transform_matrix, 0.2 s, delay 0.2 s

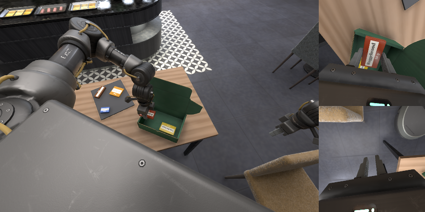R 545 -385 170, 0 0 -100, -76 66 0, 20. L 390 243 121, 2 0 -100, 99 15 2, 50. Base. Head 26 58. Camera 112 30 749, 48 23 -85, 44 -90 0
right matrix: -0.655 -0.756 0.001 0.545 -0.756 0.655 -0.003 -0.385 0.002 -0.003 -1.000 0.170; gripper: 0.020
left matrix: -0.148 0.989 0.021 0.390 0.989 0.148 0.004 0.243 0.000 0.022 -1.000 0.121; gripper: 0.050
base: 0.000 0.000 0.000
head: 0.453 1.014

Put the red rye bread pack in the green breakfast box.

left matrix: -0.062 0.998 0.024 0.390 0.998 0.062 0.001 0.210 0.000 0.024 -1.000 0.050; gripper: 0.049
